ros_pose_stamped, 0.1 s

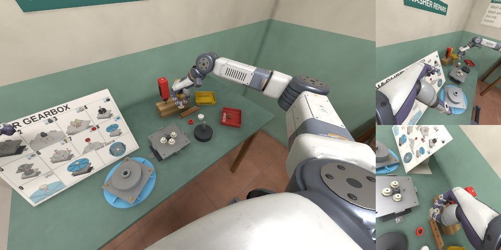R 605 -259 166, 0 0 -100, 64 77 0, 7, tips 15 35 124, 24 57 126, 6 58 125, -10 42 56, -22 42 51. L 478 279 328, -32 -66 -68, -87 49 -7, 96, tips 15 12 123, 21 -106 124, 4 -106 125, -13 -107 122, -28 -104 102. Base. Head -28 48. Camera 119 -37 598, 59 -31 -74, -47 -88 0
right_pose: {position: {x: 0.6045, y: -0.2591, z: 0.1655}, orientation: {x: 0.338, y: 0.941, z: 0.000, w: 0.001}}
right_gripper: {position: 0.0073}
right_thumb: {thumb_x: 0.0153, thumb_y: 0.0354, thumb_z: 0.1241}
right_index: {index_x: 0.0240, index_y: 0.0570, index_z: 0.1257}
right_middle: {middle_x: 0.0056, middle_y: 0.0584, middle_z: 0.1248}
right_ring: {ring_x: -0.0097, ring_y: 0.0424, ring_z: 0.0559}
right_little: {little_x: -0.0223, little_y: 0.0422, little_z: 0.0508}
left_pose: {position: {x: 0.4783, y: 0.2788, z: 0.3283}, orientation: {x: 0.448, y: -0.798, z: 0.228, w: 0.331}}
left_gripper: {position: 0.0960}
left_thumb: {thumb_x: 0.0151, thumb_y: 0.0121, thumb_z: 0.1230}
left_index: {index_x: 0.0211, index_y: -0.1057, index_z: 0.1242}
left_middle: {middle_x: 0.0040, middle_y: -0.1062, middle_z: 0.1253}
left_ring: {ring_x: -0.0126, ring_y: -0.1069, ring_z: 0.1216}
left_little: {little_x: -0.0282, little_y: -0.1044, little_z: 0.1022}
base: {forward: 0.0000, left: 0.0000, turn_left: 0.000}
head: {pan: -0.489, tilt: 0.840}

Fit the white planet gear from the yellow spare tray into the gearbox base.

right_pose: {position: {x: 0.5823, y: -0.2178, z: 0.1485}, orientation: {x: 0.251, y: 0.968, z: 0.000, w: 0.001}}
right_gripper: {position: 0.0000}
right_thumb: {thumb_x: 0.0163, thumb_y: 0.0463, thumb_z: 0.1208}
right_index: {index_x: 0.0230, index_y: 0.0509, index_z: 0.1230}
right_middle: {middle_x: 0.0055, middle_y: 0.0530, middle_z: 0.1224}
right_ring: {ring_x: -0.0099, ring_y: 0.0418, ring_z: 0.0566}
right_little: {little_x: -0.0220, little_y: 0.0422, little_z: 0.0507}
left_pose: {position: {x: 0.4783, y: 0.2790, z: 0.3284}, orientation: {x: 0.448, y: -0.798, z: 0.228, w: 0.331}}
left_thumb: {thumb_x: 0.0152, thumb_y: 0.0122, thumb_z: 0.1233}
base: {forward: 0.0000, left: 0.0001, turn_left: 0.000}
head: {pan: -0.487, tilt: 0.840}
